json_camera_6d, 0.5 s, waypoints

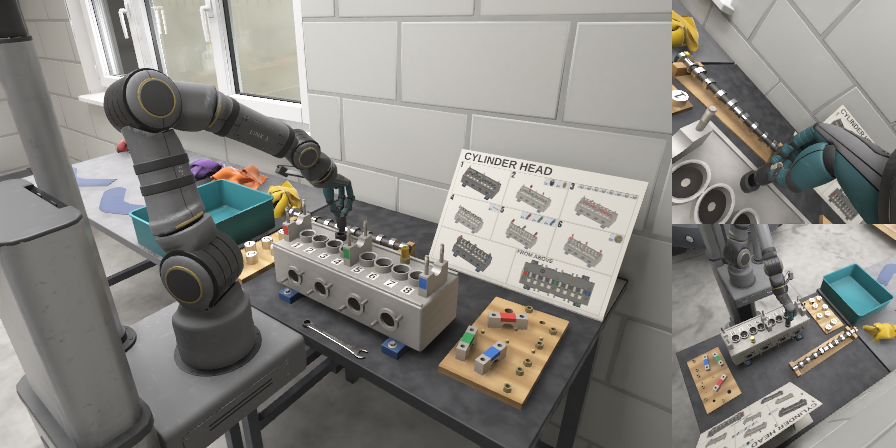R 9 -27 1092, 10 88 47, 66 -41 63, 4, tips 13 32 104, 21 48 105, 5 50 105. Base. Camera 1433, -5 -90 -44
{"arm": {"position": [0.009, -0.027, 1.092], "rotation": [-0.747, -0.251, 0.616, 0.658, -0.412, 0.630], "gripper": 0.004, "thumb": [0.013, 0.032, 0.104], "index": [0.021, 0.048, 0.105], "middle": [0.005, 0.050, 0.105]}, "base": [0.000, 0.000, 0.000]}

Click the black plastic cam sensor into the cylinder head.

{"arm": {"position": [0.007, -0.020, 1.095], "rotation": [-0.747, -0.251, 0.616, 0.659, -0.407, 0.633], "gripper": 0.000, "thumb": [0.016, 0.047, 0.099], "index": [0.018, 0.038, 0.102], "middle": [0.005, 0.043, 0.101]}, "base": [-0.001, 0.000, 0.000]}
